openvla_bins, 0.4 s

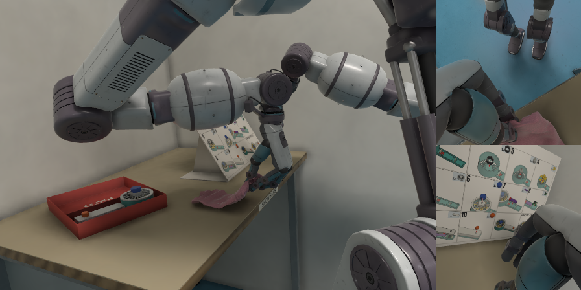R 192 -57 1124, 8 97 22, -38 -17 91, 32, tips 22 32 153, 30 84 155, 6 84 154. L 95 101 870, -51 72 47, -73 -65 22, 0, tips 20 -48 154, 30 -65 156, 6 -63 154. Base. Camera 358, -8 -97 -21

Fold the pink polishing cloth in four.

128 128 128 128 128 128 68 128 128 128 128 128 128 128 128 128 127 127 128 128 128 127 0 128 127 127 128 128 128 128 128 128 128 128 128
